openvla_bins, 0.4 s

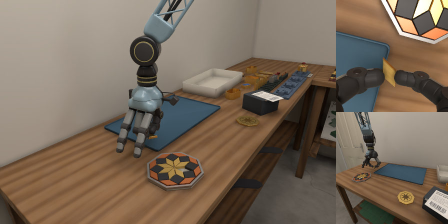R -65 79 775, -1 92 38, -44 34 -83, 13, tips 0 -23 158, 30 113 166, 0 13 161, -30 113 166. Camera 445, -2 -91 -41

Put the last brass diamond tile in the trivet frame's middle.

185 156 71 129 154 140 0 128 128 128 128 128 128 128 128 128 128 128 128
